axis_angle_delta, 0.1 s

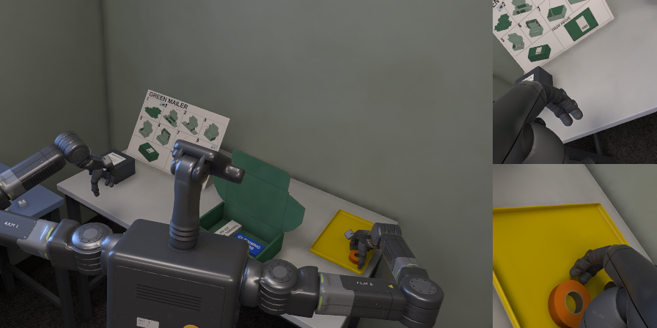R 500 -482 20, 4 1 -100, 98 19 4, 71, tips 15 3 124, 24 89 126, 6 88 125, -10 40 66, -22 39 60. L 401 368 178, -1 0 -100, -98 17 1, 48, tips 15 -15 124, 24 -78 126, 6 -78 125, -10 -40 66, -22 -39 60. Base. Camera -678 -199 1016, 85 9 -52, 17 -98 10

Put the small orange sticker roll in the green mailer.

right position: 0.0 0.0 -0.1; rotation: 0.15 -0.99 0.00 0.2; gripper: 6.3; thumb: 0.0 0.4 0.0; index: 0.0 -0.4 0.0; middle: 0.0 -0.5 0.0; ring: 0.0 0.0 0.0; little: 0.0 -0.1 0.0
left position: 0.0 0.0 0.0; gripper: 4.8; thumb: 0.0 -0.1 0.0; index: 0.0 0.0 0.1; middle: 0.0 0.0 0.0; ring: 0.0 0.0 0.0; little: 0.0 0.0 0.0
base: 0.0 0.0 0.0
